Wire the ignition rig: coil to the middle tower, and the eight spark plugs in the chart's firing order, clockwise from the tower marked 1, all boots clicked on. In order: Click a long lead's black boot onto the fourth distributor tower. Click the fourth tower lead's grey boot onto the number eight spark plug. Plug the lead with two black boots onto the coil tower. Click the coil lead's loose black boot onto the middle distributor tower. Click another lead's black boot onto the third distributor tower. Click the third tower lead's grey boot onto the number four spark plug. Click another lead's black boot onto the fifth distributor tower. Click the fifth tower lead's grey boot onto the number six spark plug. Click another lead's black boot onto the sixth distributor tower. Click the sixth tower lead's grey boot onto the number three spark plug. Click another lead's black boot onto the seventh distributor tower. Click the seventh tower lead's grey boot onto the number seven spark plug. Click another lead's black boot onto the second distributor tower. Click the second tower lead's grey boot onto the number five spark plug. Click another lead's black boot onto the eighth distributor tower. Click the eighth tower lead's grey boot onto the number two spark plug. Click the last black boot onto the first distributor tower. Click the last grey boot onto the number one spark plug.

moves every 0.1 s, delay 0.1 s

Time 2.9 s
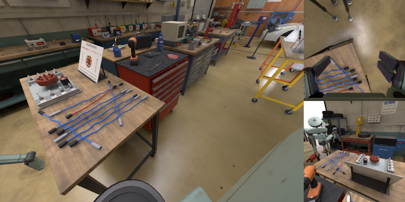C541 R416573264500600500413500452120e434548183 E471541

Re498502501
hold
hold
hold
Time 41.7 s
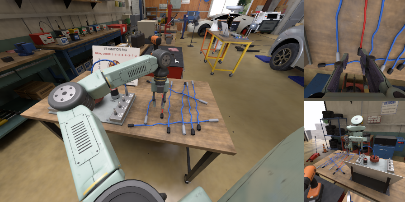C541 R511598358499599485600500496033e438553313 E471541

R510501494491504500500e515489506
R503500497496501500500
hold
R500501501500500500500
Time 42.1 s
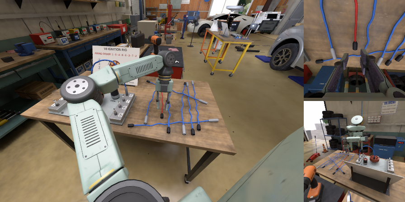C541 R515599356498596472600500491033e445550317 E471541

hold
R501502501
R501508503
R502515505
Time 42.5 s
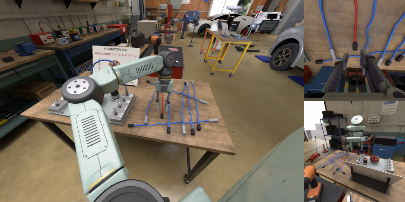C541 R515600356498596472600500490033e446550317 E471541

R503523507
R503528507
R502525504
R501519501
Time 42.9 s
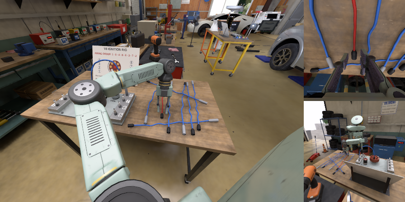C541 R516611359498596472600500491033e447556320 E471541

R500511500
R500506500
hold
hold
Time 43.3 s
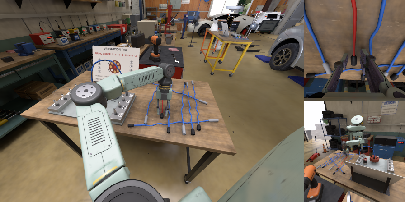C541 R516614359498596472600500490033e446557320 E471541

R500500500501500500467
hold
hold
hold
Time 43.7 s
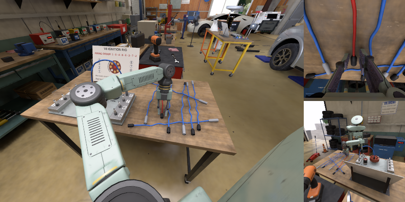C541 R516614359498596473600500490024e446557320 E471541

hold
hold
hold
R500496501
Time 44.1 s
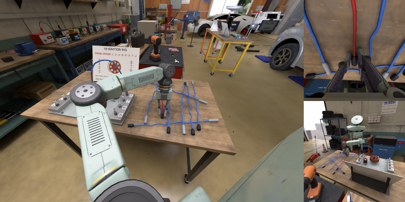C541 R516614359498596473600500490018e446557320 E471541

R500490502
R500481504
R501475505
R501477504
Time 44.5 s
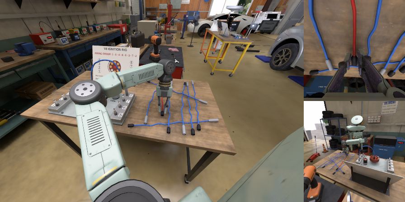C541 R516608360498596473600500491017e447555320 E471541

R500484503
R500492502
hold
hold
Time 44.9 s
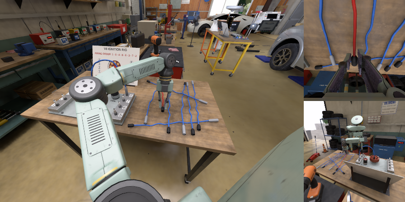C541 R517602361498596473600500490017e449552320 E471541

R500500500
hold
hold
hold
